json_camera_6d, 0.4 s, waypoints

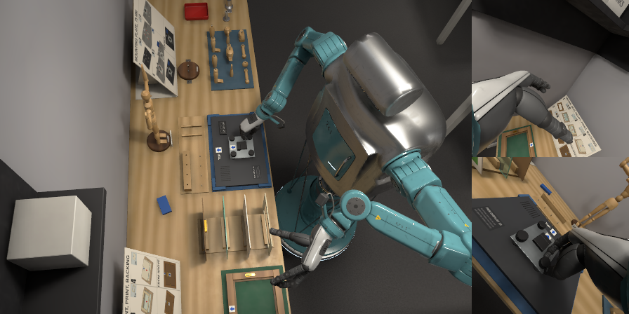R 56 -90 1761, -1 44 90, -96 26 -13, 3, tips 6 34 124, 22 62 125, 7 44 70. L 94 236 982, -88 17 44, -1 -94 34, 96, tips 15 12 123, 21 -106 124, 4 -106 125. Base. Camera 1591, 3 -44 -90
{"right": {"position": [0.056, -0.090, 1.761], "rotation": [0.292, 0.861, -0.417, -0.956, 0.261, -0.132], "gripper": 0.003, "thumb": [0.006, 0.034, 0.124], "index": [0.022, 0.062, 0.125], "middle": [0.007, 0.044, 0.070]}, "left": {"position": [0.094, 0.236, 0.982], "rotation": [-0.473, -0.299, -0.829, -0.009, -0.939, 0.344], "gripper": 0.096, "thumb": [0.015, 0.012, 0.123], "index": [0.021, -0.106, 0.124], "middle": [0.004, -0.106, 0.125]}, "base": [0.000, 0.000, 0.000]}

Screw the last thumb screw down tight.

{"right": {"position": [0.058, -0.089, 1.761], "rotation": [0.293, 0.859, -0.419, -0.956, 0.263, -0.129], "gripper": 0.000, "thumb": [0.020, 0.045, 0.119], "index": [0.018, 0.049, 0.120], "middle": [0.007, 0.044, 0.070]}, "left": {"position": [0.094, 0.236, 0.982], "rotation": [-0.474, -0.297, -0.829, -0.010, -0.940, 0.342], "gripper": 0.096, "thumb": [0.015, 0.012, 0.123], "index": [0.021, -0.106, 0.124], "middle": [0.004, -0.106, 0.125]}, "base": [0.000, 0.000, 0.000]}
